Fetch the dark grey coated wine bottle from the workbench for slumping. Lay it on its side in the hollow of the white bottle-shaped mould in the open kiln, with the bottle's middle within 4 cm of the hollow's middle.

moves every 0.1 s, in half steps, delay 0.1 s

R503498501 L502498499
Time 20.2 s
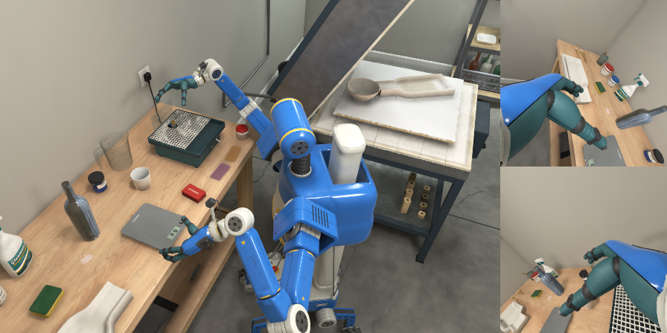C544 R418726580468534412406502535096t515488623i521606624m504606625e495780637 L439744429426537556547468582096t515512623i521394624m504394625e523775374

B500502499
B501507495
B502515489
B502523482
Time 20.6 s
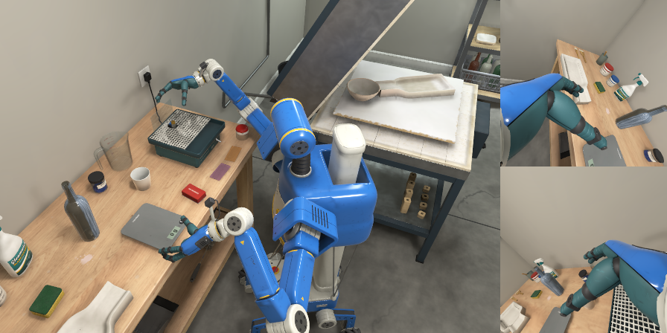C544 R418726580467534412406502535096t515488623i521606624m504606625e496781636 L439744429427538557547468582096t515512623i521394624m504394625e522775374

R502494487 B503531477
L505500488 B504538472
B506544467
B506550461
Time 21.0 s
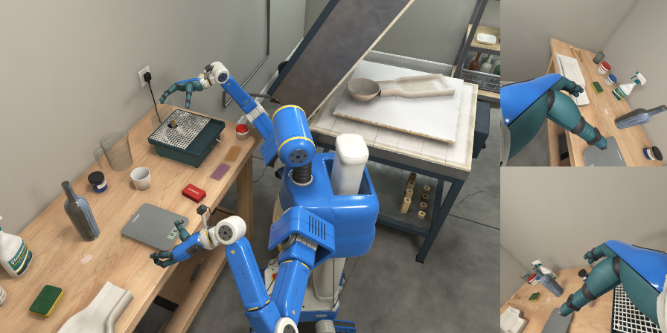C544 R423726575461534414409502542096t515488623i521606624m504606625e503780628 L433744423431537562553468579096t515512623i521394624m504394625e514776364

B507556457
B508561453
B509565450
B510569448
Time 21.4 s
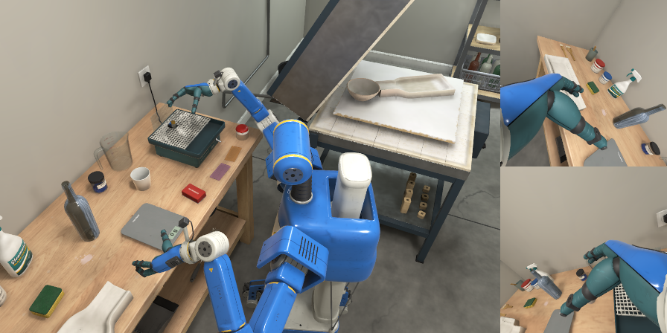C544 R431726568451534420415502553096t515488623i521606624m504606625e517780611 L422744416439537570562468571096t515512623i521394624m504394625e496776348

B510572445
B511574444
B511575443
B511577442
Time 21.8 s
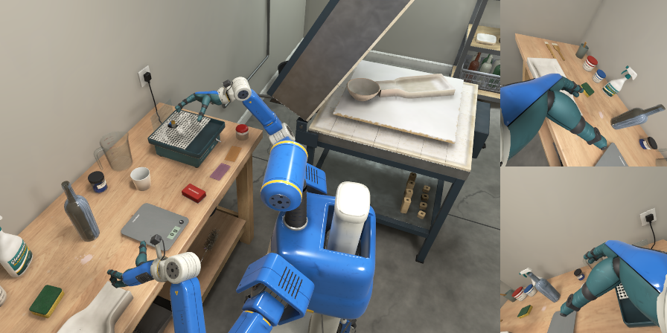C544 R439726557439534428424502565096t515488623i521606624m504606625e531780586 L406744408451537579573468561096t515512623i521394624m504394625e469776330

B511576441
B511574443
B511573444
B510571446
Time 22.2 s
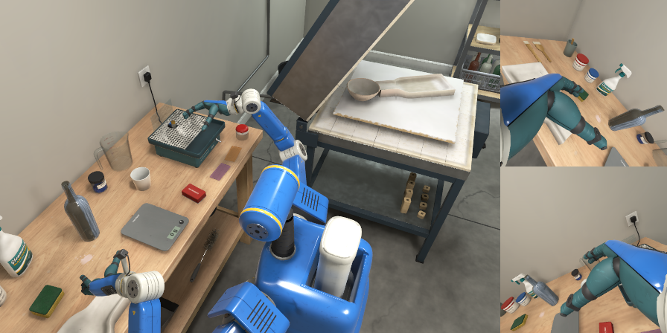C544 R446726545429534438435502576096t515488623i521606624m504606625e541781558 L391744403463537585581468550096t515512623i521394624m504394625e438775315

B509567449
B508562453
B507558456
B507552460
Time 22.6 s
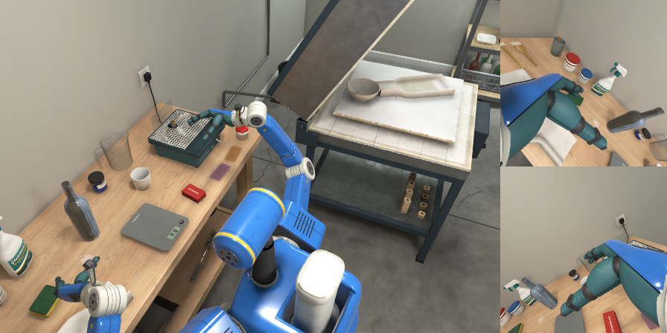C544 R450726531420534450448502585096t515488623i521606624m504606625e546781532 L373744400477537590588468536096t515512623i521394624m504394625e409775306

B506546464
B505540470
B504533475
B503526480
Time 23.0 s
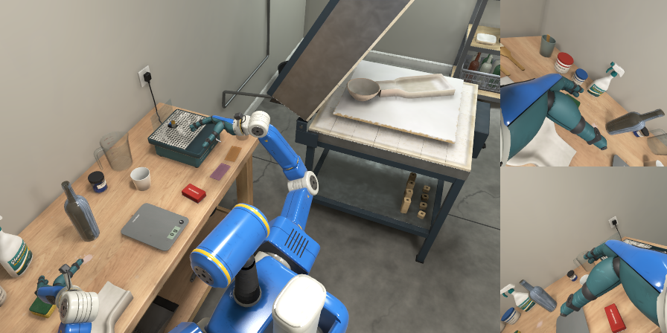C544 R451726523416534458456502590096t515488623i521606624m504606625e548781513 L362745399486537592591467527096t515512623i521394624m504394625e388775303

B502518486
B501510492
hold
hold
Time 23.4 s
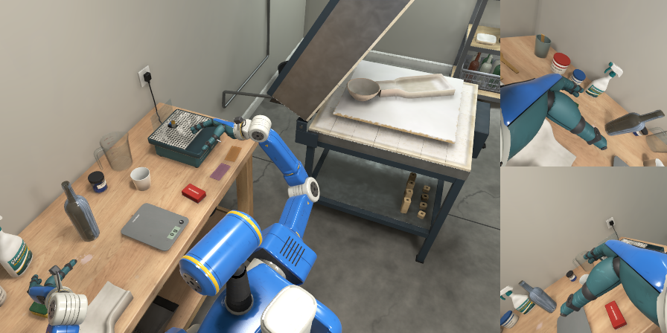C544 R452726520414534462460502591096t515488623i521606624m504606625e548781505 L359745400489537592592467524096t515512623i521394624m504394625e379775302

hold
hold
hold
hold
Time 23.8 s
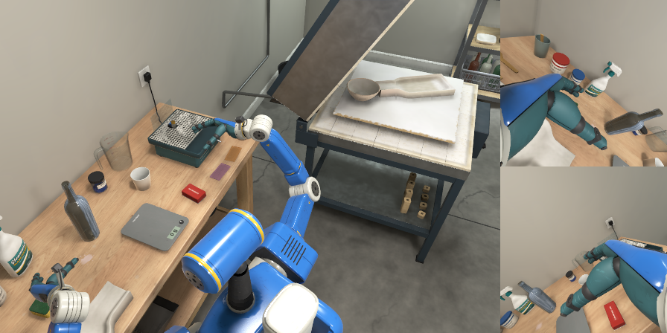C544 R453726521414534461460502591096t515488623i521606624m504606625e548781505 L359744401489537592592468524096t515512623i521394624m504394625e379775303

hold
hold
hold
R472510491500498500500
R440524484
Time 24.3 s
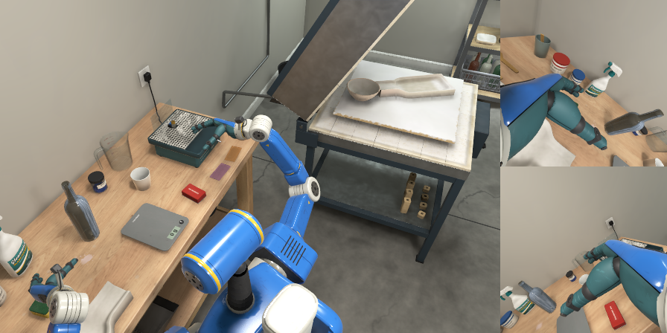C544 R453726521414534461460502591096t515488623i521606624m504606625e548780505 L359744400489537592592468524096t515512623i521394624m504394625e379775302

R414534481502496499500
R405538477502494499500
R402538476502494499500
R400540475500494500500e433514516
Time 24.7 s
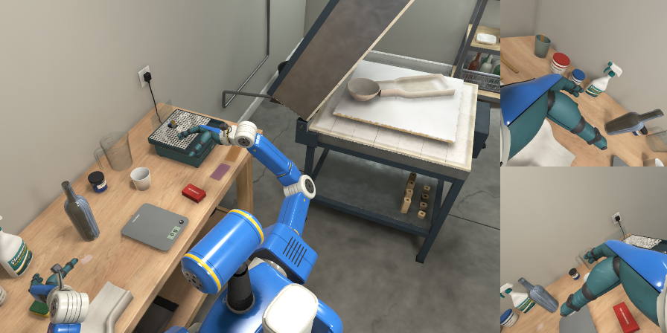C544 R440732518415535460458502591096t515488623i521606624m504606625e542780507 L359744400489537592592468524096t515512623i521394624m504394625e379775302

R401540477501496502500
R398542476501496502500
R399540478502496499500
R401540477502494499500
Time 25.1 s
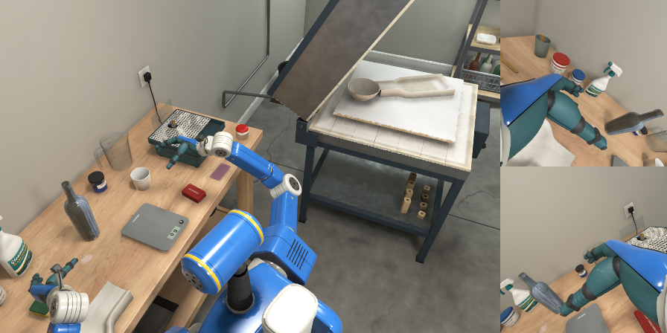C544 R416742513417535456454501589096t515488623i521606624m504606625e528783510 L359744400489537592592468524096t515512623i521394624m504394625e379775303

R401540477502494499500
R400542475502494499500
R400544475
R402546476501496502500e418528483
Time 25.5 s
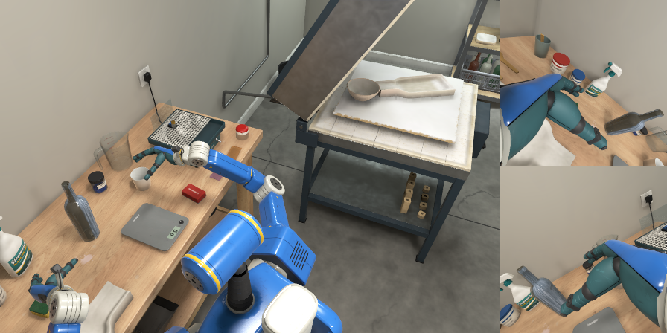C544 R395751508420537453450501586096t515488623i521606624m504606625e512786510 L359744400489537592592468524096t515512623i521394624m504394625e379775302

R406550474501496502500
R411554471500494500500
R419560469502496499500
R429562470502496499500
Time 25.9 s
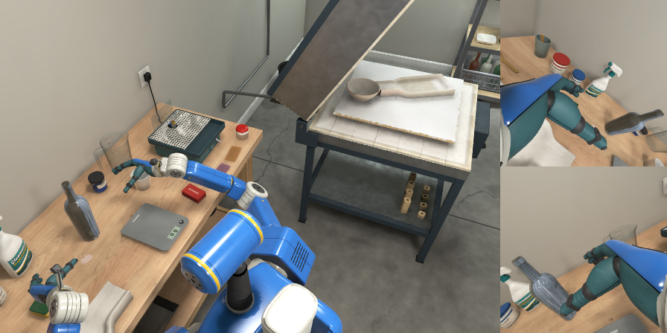C544 R375761503422537450446501584096t515488623i521606624m504606625e496791506 L359744400489537592592468524096t515512623i521394624m504394625e379775302

R443560471
R459552473500498500500
R479530484
R494510494
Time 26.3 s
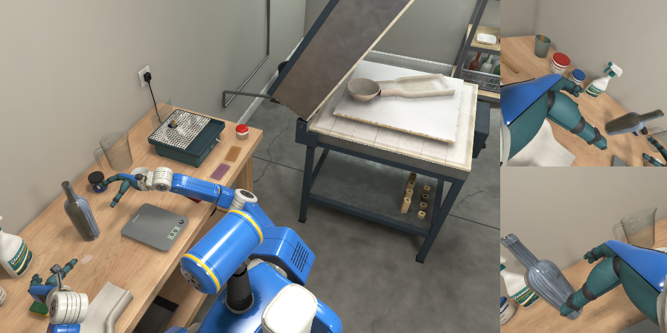C544 R364773497423538449445500583096t515488623i521606624m504606625e488796502 L359745400489537592592468524096t515512623i521394624m504394625e379775302

hold
R504496500
hold
hold
hold
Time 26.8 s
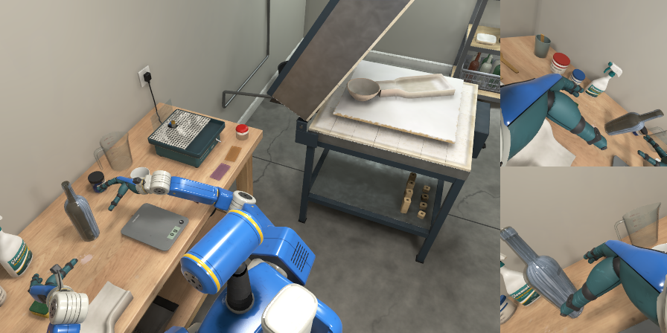C544 R362776496423538448444500583096t515488623i521606624m504606625e487796501 L359744400489537592592468524096t515512623i521394624m504394625e379775302

R505494501
R505492501
R505494501
R504496500
hold
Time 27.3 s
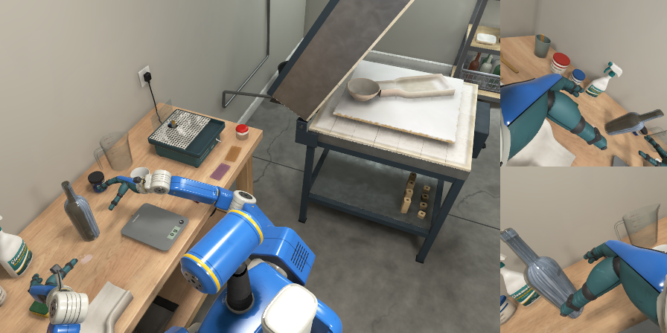C544 R362775496423538448444500583096t515488623i521606624m504606625e487796502 L359744400489537592592468524096t515512623i521394624m504394625e379775302

hold
R483506487
R463514473
R449522460
R445522458501498502500
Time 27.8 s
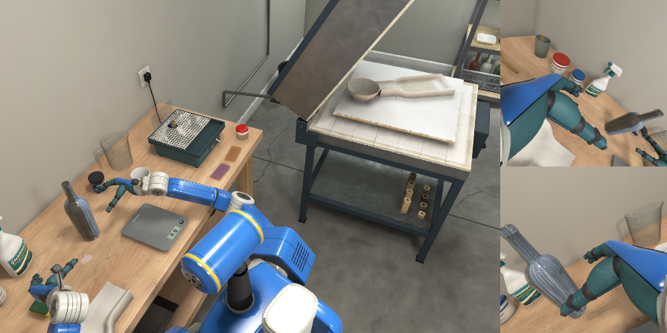C544 R359777494423538448444500583096t515488623i521606624m504606625e484796500 L359744400489537592592468524096t515512623i521394624m504394625e379775302

R446518460
R451512464e450506467
R458508469
R462508471
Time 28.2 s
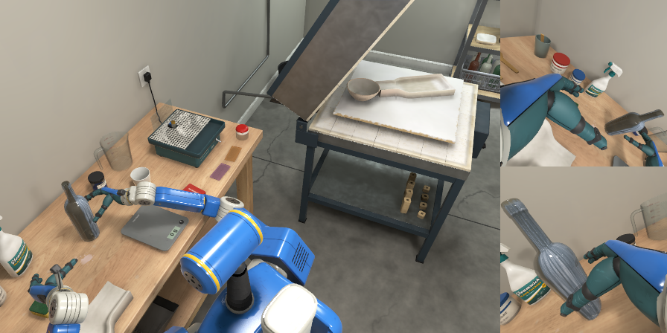C544 R347781486423537448443500582096t515488623i521606624m504606625e475797494 L359744400489537592592468524096t515512623i521394624m504394625e379775302

R469504479
R475502482
R489498490
hold
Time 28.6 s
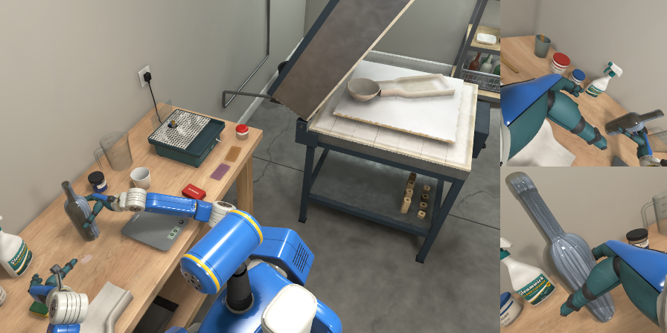C544 R340783481423538448444500583096t515488623i521606624m504606625e468797490 L359744400489537592592468524096t515512623i521394624m504394625e379775302

hold
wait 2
R503496501t500505501i500495501m500495500
hold
Rt500505501i500493501m500495500
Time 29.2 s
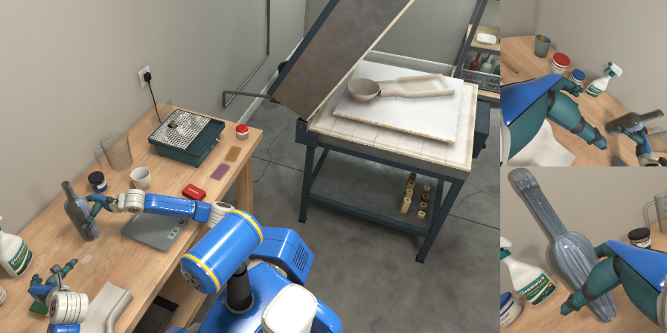C544 R339783480423537448444500583096t515491624i521602625m504604625e468797489 L359744400489537592592468524096t515512623i521394624m504394625e379775302

Rt500506500i500494500m500495500
Rt500506500m500495500
Rt500505500i500496500m500495500
Rt500505500i500495500m500495500
Rt500506500i500495500m500495500
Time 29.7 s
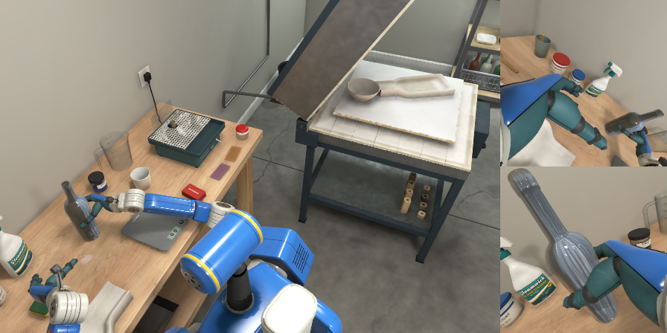C544 R339783480423537448444500583082t515499624i521595625m504597625e468797489 L359744400489537592592468524096t515512623i521394624m504394625e379775302

Ri500496500m500495500
Rt500505500i500501500m500495500
Rt499500500i500501500m500495500
Rt500509500i500494500m500498500
Rt501526499i500482500m500492500
Rt503542493i499473498m500486498
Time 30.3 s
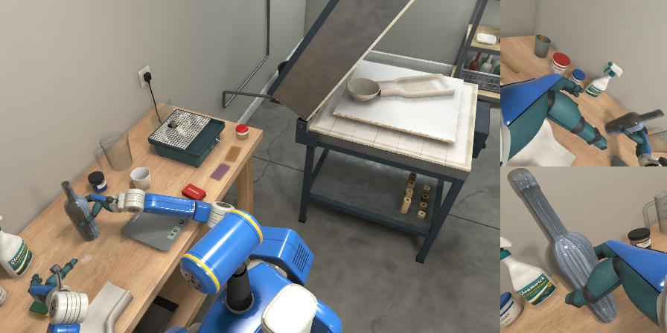C544 R339783480423537448444500583071t515505624i521590625m504591625e468797489 L359744400489537592592468524096t515512623i521394624m504394625e379775302

R504486500t503544491i499472497m500484498
R504466502t503545489i499470496m500483497
R504438502
R504416500t505544490
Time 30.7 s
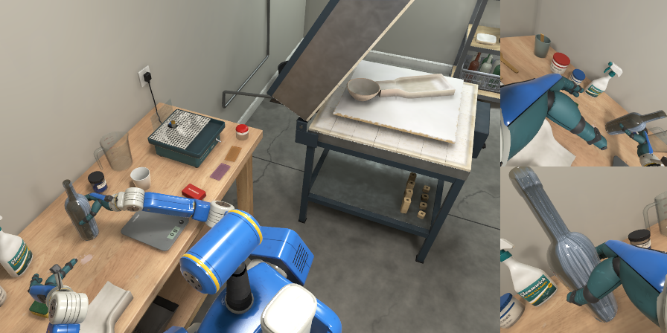C544 R339781480423538448444500583067t514507624i521588625m504590625e468796489 L359745400489537592592468524096t515512623i521394624m504394625e379775302

R508400498i500472497
R509390499
R522390506503502498500
R546398515506506494500e508446514
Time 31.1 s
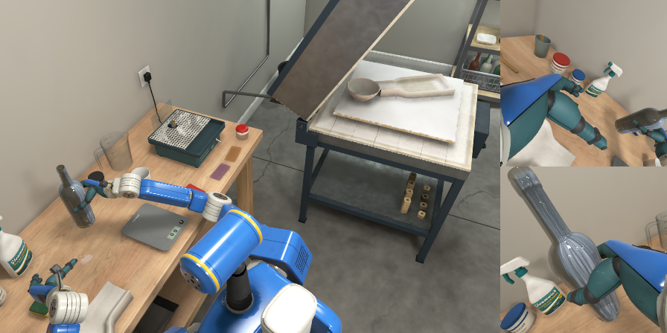C544 R340761480423538448444500583065t513508624i521587625m504590625e465785490 L359745400489537592592468524096t515512623i521394624m504394625e379775302

R574424526511510491500t507543490
R595458535514512489500
R608486541516514488500
R611502543515514486500
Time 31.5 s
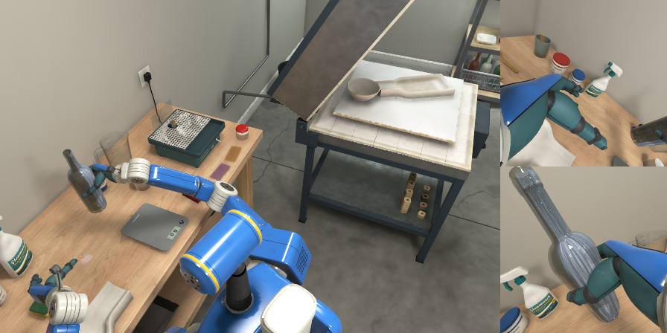C544 R351749485423545455449497586065t514508624i521587625m504589625e470777496 L359745400489537592592467524096t515512623i521394624m504394625e379775302

R610506542517514485500e574504540
R609504540517514485500
R610504537517514485500
R608504538517514485500
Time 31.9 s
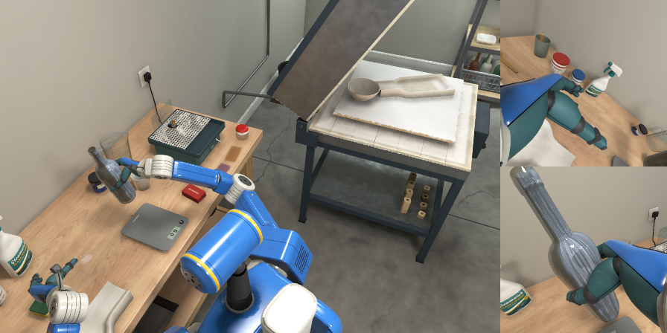C544 R376751495423557471458491590065t515508624i521587625m504589625e486777505 L359745400489537592592468524096t515512623i521394624m504394625e379775302

R609506540517514485500
R609506540517514485500
R610506542517514485500e587492514
R609506540517514485500e587494509
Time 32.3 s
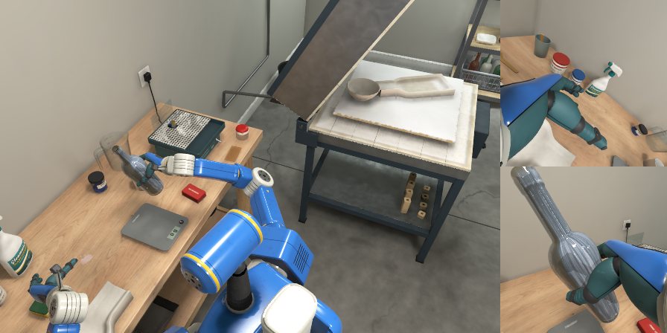C544 R397753504427567486467483593065t515508624i521587625m504589625e503775510 L359744400489537592592468524096t515512623i521394624m504394625e379775302

R609506540517514485500
R608506538517514485500
R607504539517514485500
R609506540516514484500
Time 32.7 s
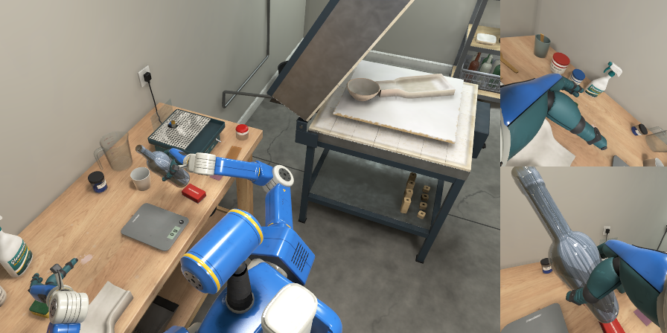C544 R419756513433574501474475593065t516508624i521587625m504589625e522773511 L359744400489537592592468524096t515512623i521394624m504394625e379775302

R608506538516514484500
R607504539515514486500e605470466
R604504539515514486500e606466456
R596504534515514486500e592474455
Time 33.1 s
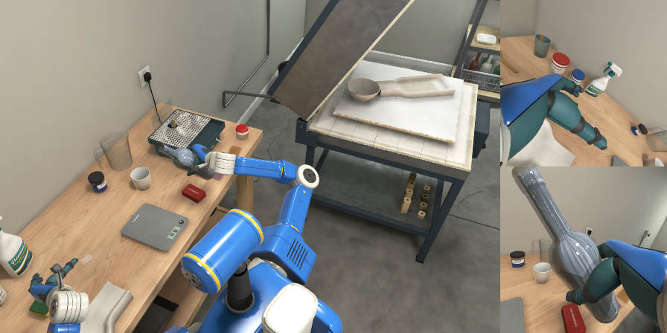C544 R441758522441579516481467592065t516508624i521587625m504589625e545767506 L359744401489537592592468524096t515512623i521394624m504394625e379775302

R592504530515514486500e569510467
R594504533515514486500e548548479
R598504537515514486500e544568481
R601504538516514488500e541570476 Le499500498
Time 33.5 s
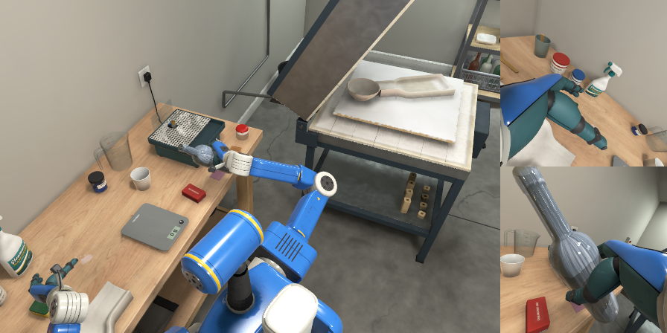C544 R460760530451582529486459590065t516508624i521587625m504589625e560769499 L359744400489537592592468524096t515512623i521394624m504394625e379775302

R602504535516514488500
R594504533515514486500
R579502528512512488500
R546498515508508493500
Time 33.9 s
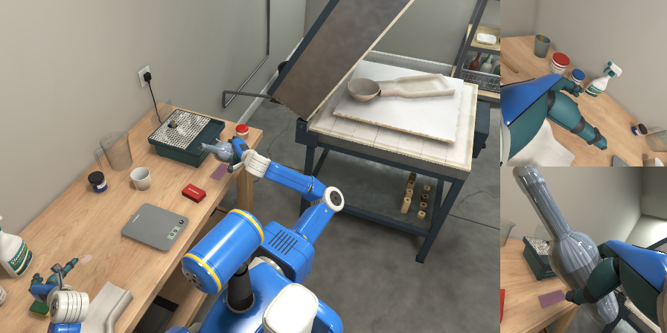C544 R479762538461582542490451586065t516508624i521587625m504589625e568784494 L359744401489537592592468524096t515512623i521394624m504394625e379775302

R518496503
hold
hold
hold
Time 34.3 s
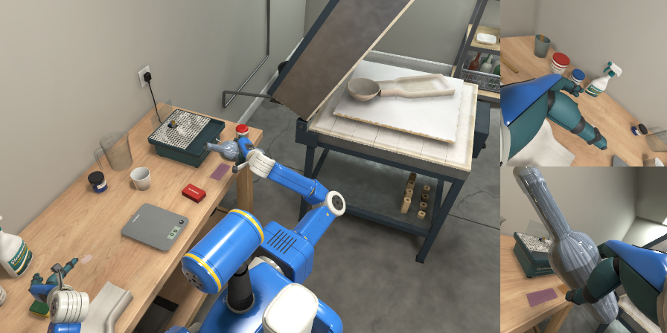C544 R483763540463581545491449585065t517508624i521587625m504589625e570788492 L359744401489537592592468524096t515512623i521394624m504394625e379775302

hold
hold
R498492492t502543490
hold
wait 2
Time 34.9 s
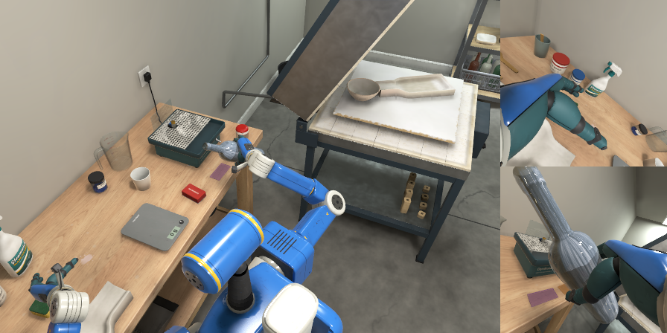C544 R483762539463581545491449586065t516508624i521587625m504589625e569787492 L359744401489537592592468524096t515512623i521394624m504394625e379775302

hold
B499499500
B497495501
B495490502
B493485503
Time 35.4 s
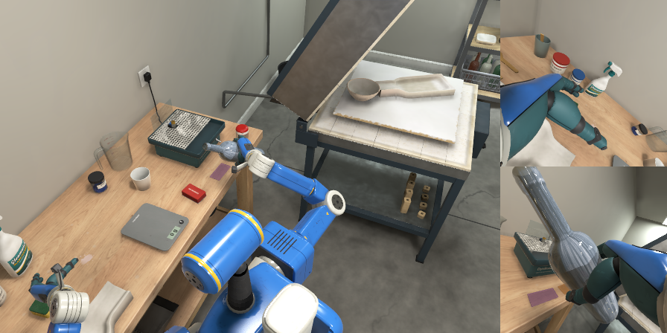C544 R483762539463581545491449586065t516508624i521587625m504589625e570787492 L359745401489537592591468524096t515512623i521394624m504394625e380775302

B490482503
B488477504
R506496499 B485473505
B483468506
